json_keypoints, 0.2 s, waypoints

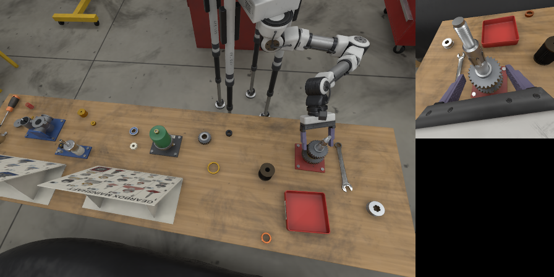R 748 -34 914, 74 -16 -65, -22 -97 -1, 90. Base. Camera 943 -468 1715, -43 5 -90, 32 94 -10
{"arm": {"points": [659.2, -14.7, 991.9, 760.6, 19.4, 914.4, 736.0, -88.1, 913.4]}, "base": [0.0, 0.0, 0.000]}

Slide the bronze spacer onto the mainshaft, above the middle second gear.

{"arm": {"points": [628.4, -15.6, 1013.2, 729.8, 18.4, 935.7, 705.1, -89.1, 934.7]}}
